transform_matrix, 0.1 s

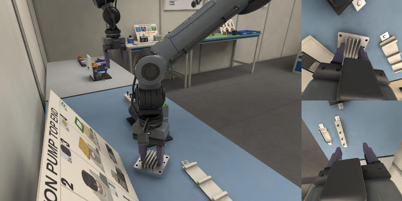R 301 -305 222, 0 0 -100, 93 -37 0, 68. L 517 100 33, 0 0 -100, -32 95 0, 44. Base. Camera 854 408 434, -67 -61 -42, -66 75 -3
right matrix: 0.373 0.928 0.001 0.301 0.928 -0.373 0.002 -0.305 0.002 0.000 -1.000 0.222; gripper: 0.068
left matrix: -0.946 -0.324 0.002 0.517 -0.324 0.946 -0.001 0.100 -0.001 -0.001 -1.000 0.033; gripper: 0.044
base: 0.000 0.000 0.000

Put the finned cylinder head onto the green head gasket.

left matrix: -0.946 -0.325 0.002 0.517 -0.325 0.946 -0.002 0.099 -0.001 -0.003 -1.000 0.035; gripper: 0.034
